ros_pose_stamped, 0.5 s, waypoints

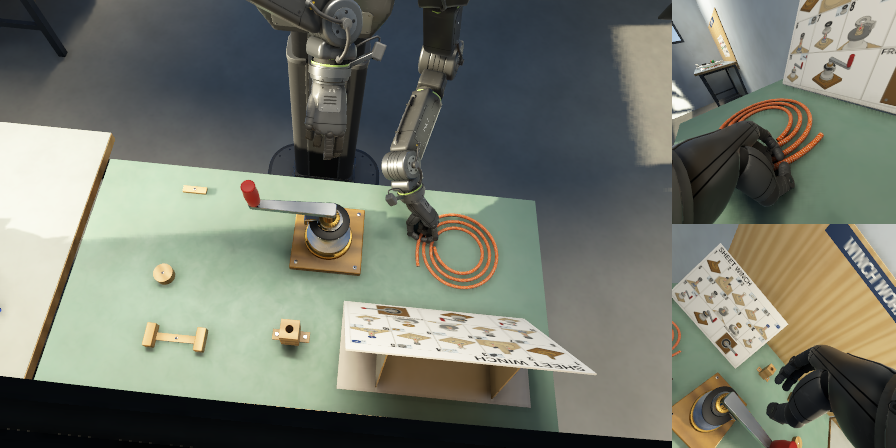R 385 43 1153, 0 -7 -100, 99 10 -1, 23, tips 13 22 105, 20 57 106, 6 57 105, -8 34 55, -18 33 50. L 392 269 781, 44 -13 -89, -29 -96 -1, 0, tips 15 -38 90, 15 -54 90, 6 -37 56, -9 -35 49, -18 -34 45. Camera 840 64 1819, -41 0 -91, -9 100 4
right_pose: {position: {x: 0.3853, y: 0.0428, z: 1.1533}, orientation: {x: 0.670, y: 0.742, z: -0.027, w: 0.023}}
right_gripper: {position: 0.0227}
right_thumb: {thumb_x: 0.0127, thumb_y: 0.0217, thumb_z: 0.1047}
right_index: {index_x: 0.0201, index_y: 0.0570, index_z: 0.1056}
right_middle: {middle_x: 0.0056, middle_y: 0.0570, middle_z: 0.1053}
right_ring: {ring_x: -0.0082, ring_y: 0.0341, ring_z: 0.0551}
right_little: {little_x: -0.0180, little_y: 0.0332, little_z: 0.0495}
left_pose: {position: {x: 0.3921, y: 0.2689, z: 0.7806}, orientation: {x: 0.961, y: -0.144, z: 0.234, w: 0.031}}
left_gripper: {position: 0.0000}
left_thumb: {thumb_x: 0.0148, thumb_y: -0.0377, thumb_z: 0.0903}
left_index: {index_x: 0.0152, index_y: -0.0537, index_z: 0.0898}
left_middle: {middle_x: 0.0056, middle_y: -0.0369, middle_z: 0.0557}
left_ring: {ring_x: -0.0087, ring_y: -0.0351, ring_z: 0.0494}
left_little: {little_x: -0.0182, little_y: -0.0340, little_z: 0.0451}

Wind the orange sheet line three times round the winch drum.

right_pose: {position: {x: 0.3972, y: 0.0557, z: 1.1404}, orientation: {x: 0.676, y: 0.736, z: -0.020, w: -0.032}}
right_thumb: {thumb_x: 0.0127, thumb_y: 0.0224, thumb_z: 0.1042}
right_index: {index_x: 0.0201, index_y: 0.0569, index_z: 0.1056}
right_middle: {middle_x: 0.0055, middle_y: 0.0572, middle_z: 0.1054}
right_ring: {ring_x: -0.0082, ring_y: 0.0342, ring_z: 0.0551}
right_little: {little_x: -0.0179, little_y: 0.0332, little_z: 0.0495}
left_pose: {position: {x: 0.3976, y: 0.2656, z: 0.8437}, orientation: {x: 0.941, y: -0.201, z: 0.265, w: 0.059}}
left_gripper: {position: 0.0004}
left_thumb: {thumb_x: 0.0155, thumb_y: -0.0401, thumb_z: 0.0888}
left_index: {index_x: 0.0150, index_y: -0.0522, index_z: 0.0900}
left_middle: {middle_x: 0.0055, middle_y: -0.0369, middle_z: 0.0556}
left_ring: {ring_x: -0.0089, ring_y: -0.0353, ring_z: 0.0491}
left_little: {little_x: -0.0178, little_y: -0.0339, little_z: 0.0450}
